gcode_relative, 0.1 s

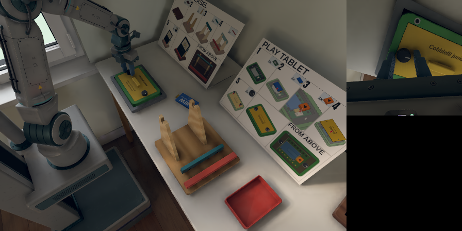R 440 173 805, 0 0 -100, 40 -92 0, 34. Camera 173 -568 1473, 34 49 -80, 81 -58 -2

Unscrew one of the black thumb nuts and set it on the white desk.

G91 G1 X0.1 Y0.1 Z0.0 A-0.4 B0.3 C0.0 S0.0
